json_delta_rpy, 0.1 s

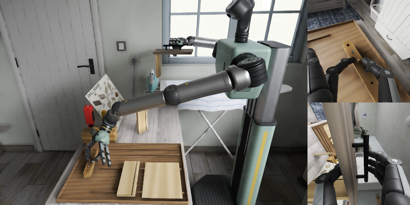R 377 -343 457, 28 96 -1, 2 1 100, 47, tips 0 -35 145, 23 30 146, 0 30 146, -23 30 146. L 804 312 52, 38 66 -65, 87 -50 0, 16, tips 0 18 145, 23 -102 130, 0 -16 146, -23 -103 129. Base. Camera 453 1106 725, 4 -91 -42, -100 -4 -2

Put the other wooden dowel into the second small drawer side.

{"right": {"grip": 0.26}, "left": {"position": {"x": -0.3, "y": 0.2, "z": 0.9}, "grip": 0.16}}
